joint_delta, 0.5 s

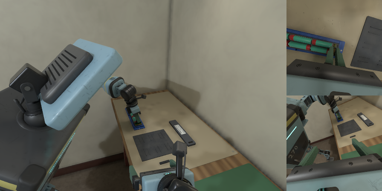R joints 97 30 -36 100 -63 88 -33, 465 -64 247, -29 82 -49, 96 27 -10, 110. L joints 98 97 -69 131 78 -77 -123, 387 450 46, 23 8 -97, 34 -94 0, 8. Torso joints 329. Base. Camera 455 -368 623, -4 90 -44, 100 3 -2

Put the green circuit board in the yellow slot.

L496500497500495506502492 B500500500
